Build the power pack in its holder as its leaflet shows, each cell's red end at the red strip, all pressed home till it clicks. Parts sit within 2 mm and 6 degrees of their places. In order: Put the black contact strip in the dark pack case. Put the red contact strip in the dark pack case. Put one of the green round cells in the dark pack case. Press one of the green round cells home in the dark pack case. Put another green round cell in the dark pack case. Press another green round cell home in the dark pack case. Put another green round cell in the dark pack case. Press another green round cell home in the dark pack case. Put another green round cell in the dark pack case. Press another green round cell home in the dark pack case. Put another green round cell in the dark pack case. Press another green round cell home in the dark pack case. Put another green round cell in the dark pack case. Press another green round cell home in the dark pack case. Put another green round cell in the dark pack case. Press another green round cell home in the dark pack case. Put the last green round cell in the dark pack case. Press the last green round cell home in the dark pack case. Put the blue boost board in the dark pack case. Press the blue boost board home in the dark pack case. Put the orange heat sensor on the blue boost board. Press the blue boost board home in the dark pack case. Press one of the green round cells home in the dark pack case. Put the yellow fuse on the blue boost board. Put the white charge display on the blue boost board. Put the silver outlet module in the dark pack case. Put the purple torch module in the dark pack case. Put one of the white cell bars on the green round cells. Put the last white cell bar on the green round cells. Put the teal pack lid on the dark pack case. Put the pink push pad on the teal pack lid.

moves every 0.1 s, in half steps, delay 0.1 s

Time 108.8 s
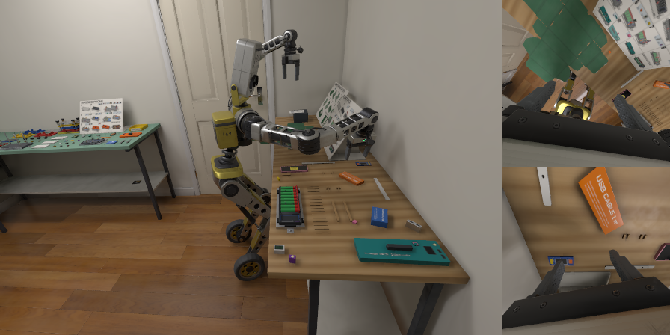C528 R611636515497597524401499489084e545596475 L548556618500600500543500410110e492528655

R559526559504538498500
R534532531501520498500
R514528512
R503520502
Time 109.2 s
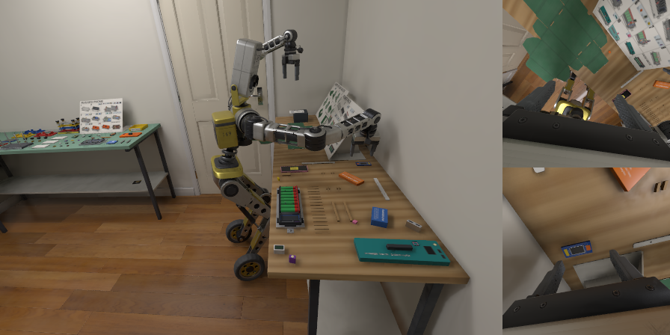C528 R622641526503597526401499513084e553597486 L548556618500600500543500410110e492528655

R500510500
hold
R500502497
hold
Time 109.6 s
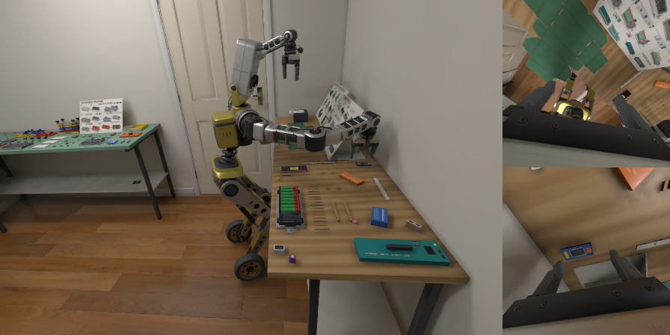C528 R622643526503597526401500513084e553598486 L548556618500600500543500410110e492528655

hold
hold
R509514504
R520528509
R525540513
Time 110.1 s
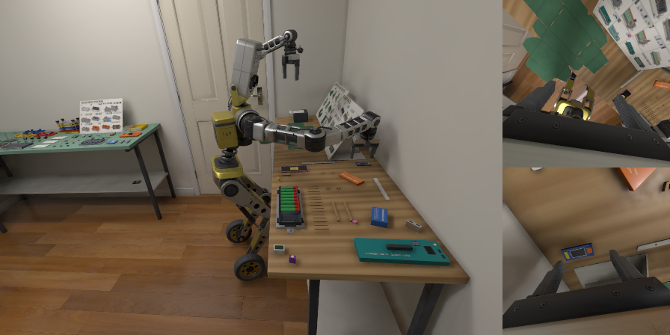C528 R622644526503597526401500513084e554599486 L548556618500600500543500410110e492528655

R522540511
R516530509
R508520506
R502512504
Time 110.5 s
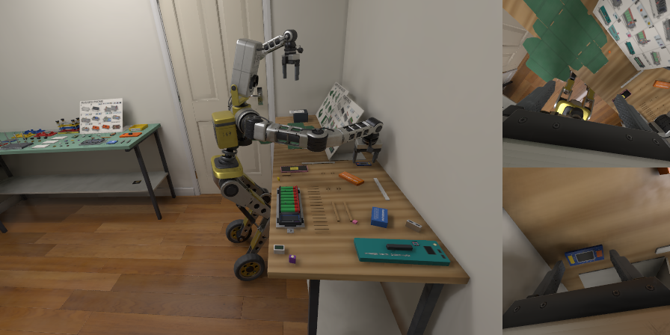C528 R627652528503597526401500513084e557602492 L548556618500600500543500410110e492528655

R500506500
R500502500
hold
R500500500500500500460
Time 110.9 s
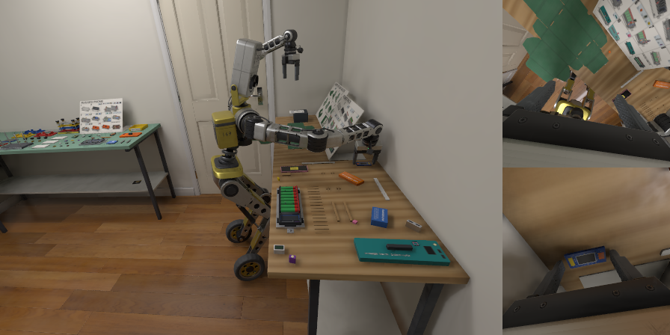C528 R627654529503597526401500513084e557602493 L548556618500600500543500410110e492528655

R500500500500500500460
R500500500500500500460
R500500500500500500490
R500500500500500500490
R500500500500500500490
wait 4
R500474500
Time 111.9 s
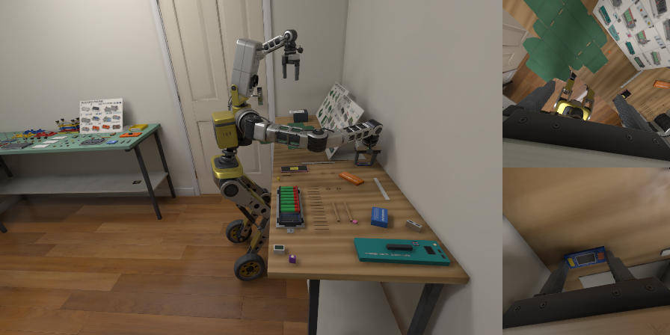C528 R627654529503597526401500513068e557602493 L548556618500600500543500410110e492528655

R495446497
R478420479
R453414459
R428438435
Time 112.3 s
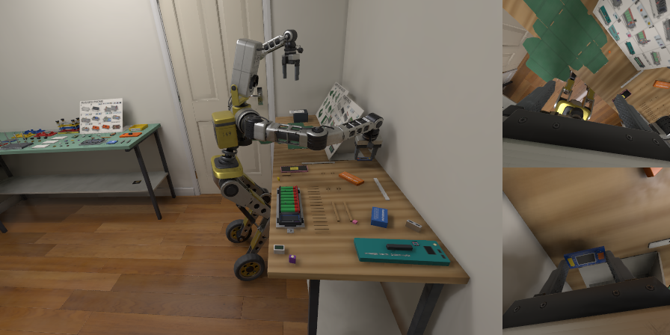C528 R625644527503597526401500513068e556598490 L548556618500600500543500410110e492528655

R412472421
R404492413
R400498413
R400500413
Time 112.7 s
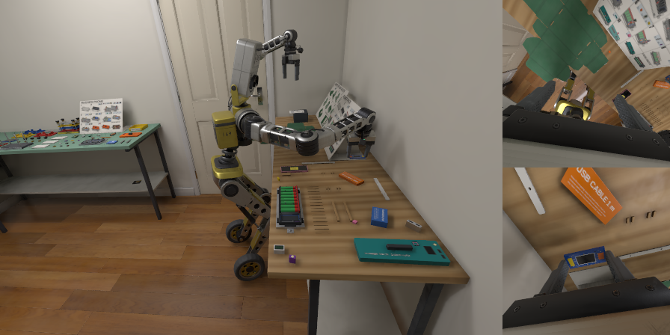C528 R608635511504597526401501513068e540596471 L548556618500600500543500410110e492528655

R400502413
R400502413500498500500
R401502411
R401500411
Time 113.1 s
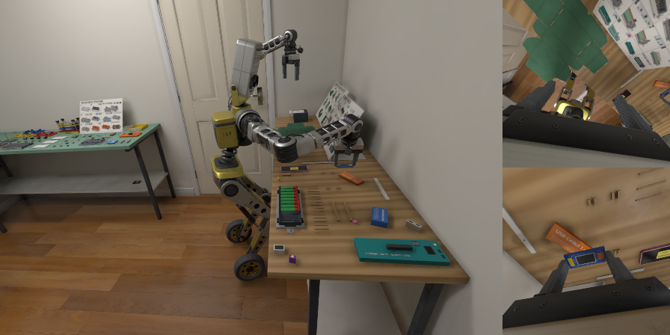C528 R587635492504597526401501513068e517594457 L548556618500600500543500410110e492528655

R402500414500498503500e393488481
R402500414
R403500412
R401500411
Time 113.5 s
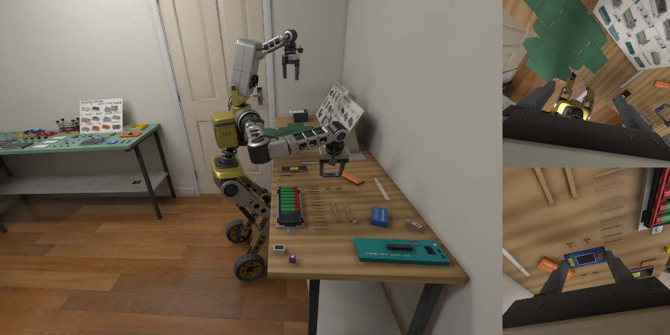C528 R566635473504597526401501512068e493591452 L548556618500600500543500410110e492528655

R403500412
R402500414e420496517
R402500414e427500520
R403500412e440502519
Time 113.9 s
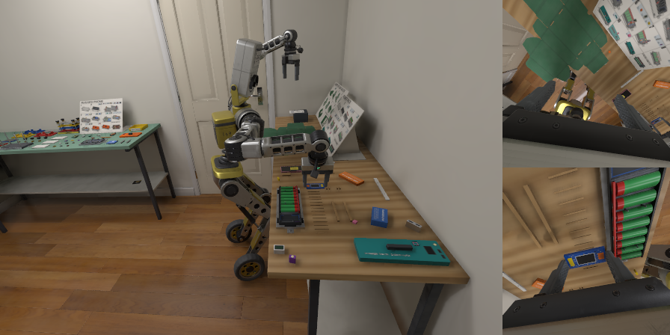C528 R545635454503596526401500512068e473588455 L548556618500600500543500410110e492528655

R405502416e450498519
R415514426e462500515
R432526440e476504510
R460532462e485506507
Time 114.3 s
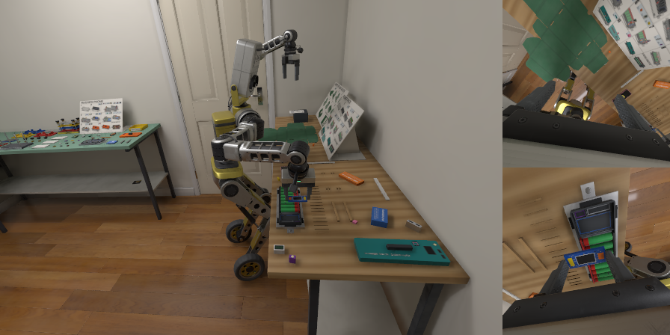C528 R525636436503596526401500512068e461588459 L548556618500600500543500410110e492528655

R486532485e493512503
R498522496e501508498
R500512500
hold
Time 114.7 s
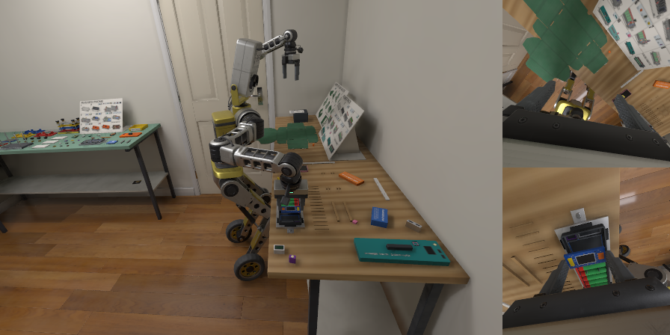C528 R519643431503597526401500512068e459590459 L548556618500600500543500410110e492527655

hold
hold
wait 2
R498510496
R495520494500498500500
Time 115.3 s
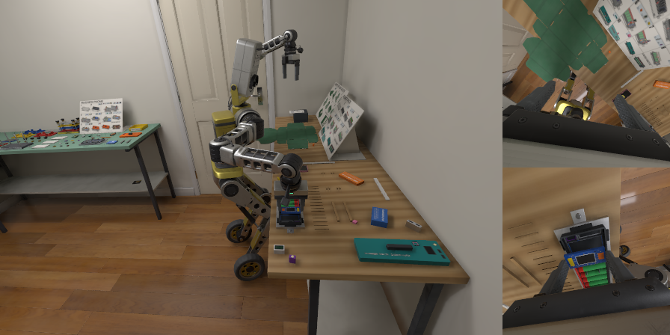C528 R519643431503597526401500512068e459590459 L548556618500600500543500410110e492527655

R495524494
R497522498500500500510
R500514500
hold
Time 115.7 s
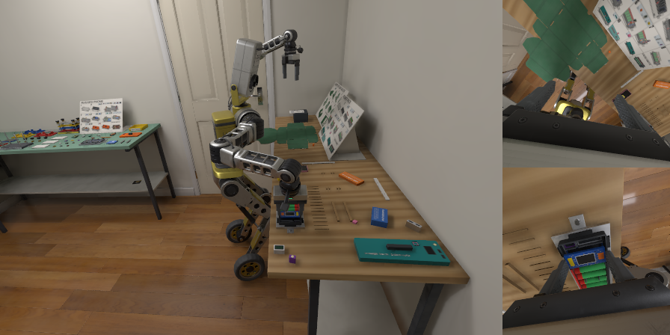C528 R518648430503597526401500511077e459591459 L548556618500600500543500410110e492527655

hold
R500498500498500499460
R500498500498500499460
R498498499500500500460
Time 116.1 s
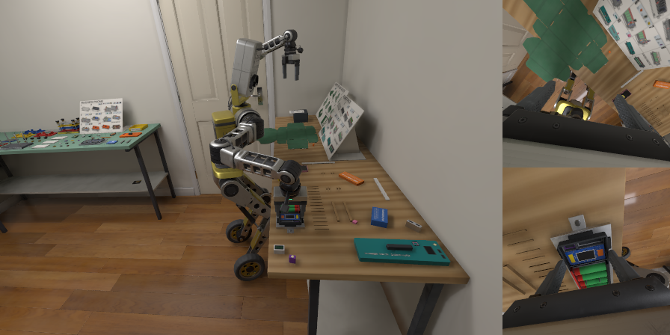C528 R518648430503597526401500511077e459591460 L548556618500600500543500410110e492527655

R500502500502500501484
R500506500
R500514500
R500518500
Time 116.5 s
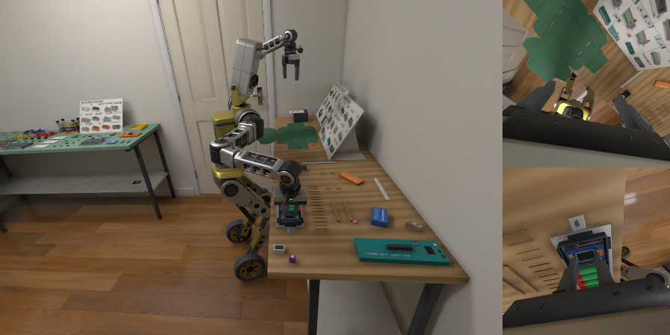C528 R518649430503597526401500511029e459591459 L548556618500600500543500410110e492527655

R500520503
R500524503
hold
R500524503
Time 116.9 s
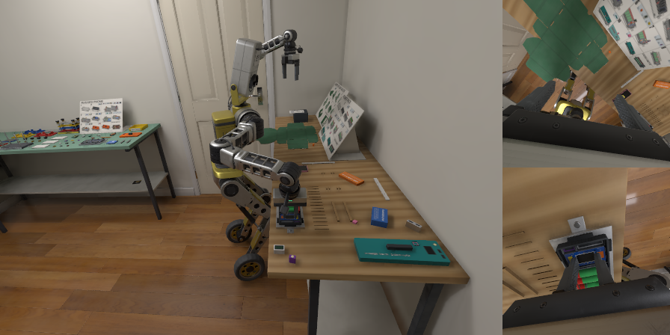C528 R518650430503597525401501511029e459592459 L548556619500600500543500410110e492527655

hold
hold
R502512501
R500498500502500501500e500502500
R502474501e500498500
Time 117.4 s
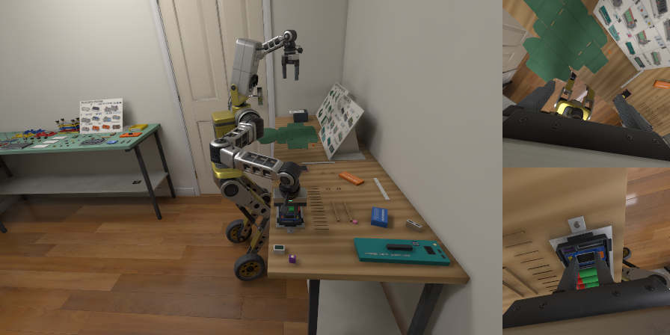C528 R518650430503597525401500511029e459592459 L548556619500600500543500410110e492527655

R503450507500498500496e495488504
R512436535498490499500e491480506
R523438568498482499500e491480506
R534460595497472500500e496492502
